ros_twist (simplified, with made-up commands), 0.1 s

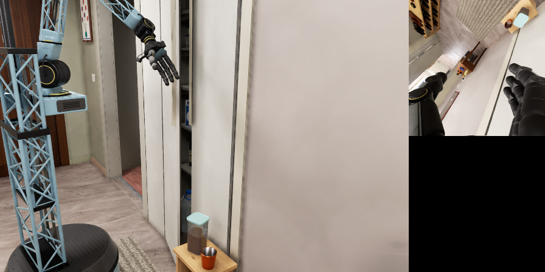R 406 -459 1320, -11 -68 -72, 85 32 -43, 134, tips 0 -80 176, 30 78 178, 0 78 178, -30 78 178. Camera -481 -1638 1433, 68 68 -28, 71 -70 2

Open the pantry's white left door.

twist: {linear: {x: 0.077, y: -0.012, z: -0.181}, angular: {x: 0.31, y: -0.61, z: -0.26}}
gripper: {position: 0.134}
thumb: {thumb_x: 0.000, thumb_y: 0.000, thumb_z: 0.000}
index: {index_x: 0.000, index_y: 0.000, index_z: 0.000}
middle: {middle_x: 0.000, middle_y: 0.000, middle_z: 0.000}
ring: {ring_x: 0.000, ring_y: 0.000, ring_z: 0.000}
